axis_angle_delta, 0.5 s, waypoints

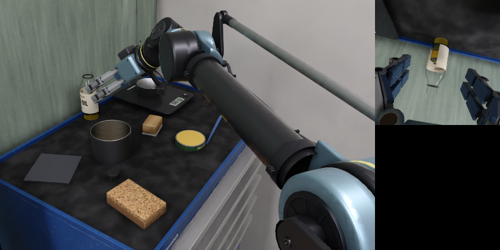R 1078 -524 119, 76 0 -65, 1 100 0, 100. Camera 510 121 515, 38 -77 -51, -88 -48 6

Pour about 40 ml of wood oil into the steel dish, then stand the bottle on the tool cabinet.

position: 6.2 -0.2 -5.1; rotation: 0.37 0.85 -0.37 0.3; gripper: 7.2
